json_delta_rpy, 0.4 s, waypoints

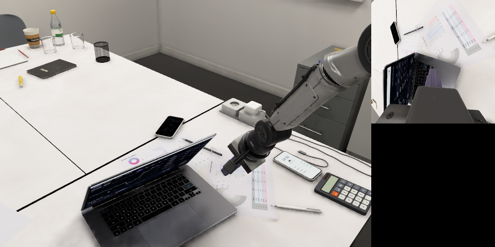R 257 -420 129, 28 -46 -84, -57 62 -54, 0. Camera 371 247 694, -1 -85 -53, -100 0 1

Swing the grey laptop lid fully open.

{"arm": {"position": {"x": 35.8, "y": -46.7, "z": -54.8}, "rotation": {"roll": 0.5, "pitch": -4.0, "yaw": -5.2}}}
